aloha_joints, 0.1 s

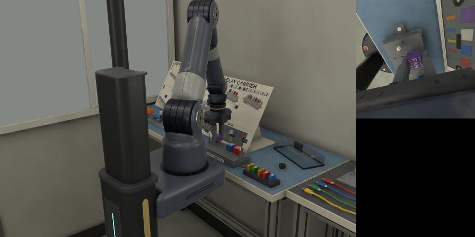R joints -25 38 106 -1 36 -56, 398 153 62, -1 -2 -100, 99 -13 0, 27. Torso joints 538. Base. Camera -671 -804 636, 63 71 -32, 74 -67 -3
[-0.434, 0.670, 1.853, -0.026, 0.632, -0.983, 0.24, 0.538, 0.000, 0.000, 0.000]

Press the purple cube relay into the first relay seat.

[-0.434, 0.687, 1.854, -0.026, 0.613, -0.983, 0.01, 0.538, 0.000, 0.000, 0.000]
